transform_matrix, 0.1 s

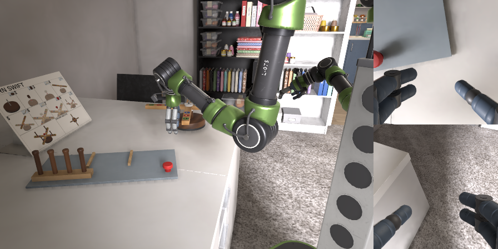R 482 -329 146, 68 -18 -71, -26 -97 0, 59, tips 0 -39 145, 12 37 146, -12 37 146. L 460 312 124, 1 -1 -100, 76 -65 1, 48, tips 0 33 146, 12 -32 146, -12 -32 146. Base. Camera -390 728 511, 81 -45 -37, -49 -87 -1
right matrix: 0.682 -0.258 0.685 0.482 -0.183 -0.966 -0.182 -0.329 0.708 -0.001 -0.706 0.146; gripper: 0.059; thumb: 0.000 -0.039 0.145; index: 0.012 0.037 0.146; middle: -0.012 0.037 0.146
left matrix: 0.647 0.763 0.007 0.460 0.763 -0.647 -0.005 0.312 0.000 0.008 -1.000 0.124; gripper: 0.048; thumb: 0.000 0.033 0.146; index: 0.012 -0.032 0.146; middle: -0.012 -0.032 0.146
base: 0.000 0.000 0.000

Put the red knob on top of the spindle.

right matrix: 0.681 -0.259 0.685 0.482 -0.183 -0.966 -0.182 -0.329 0.709 -0.001 -0.705 0.146; gripper: 0.060; index: 0.012 0.038 0.146; middle: -0.012 0.038 0.146
left matrix: 0.634 0.774 0.000 0.406 0.774 -0.634 0.001 0.354 0.001 -0.001 -1.000 0.098
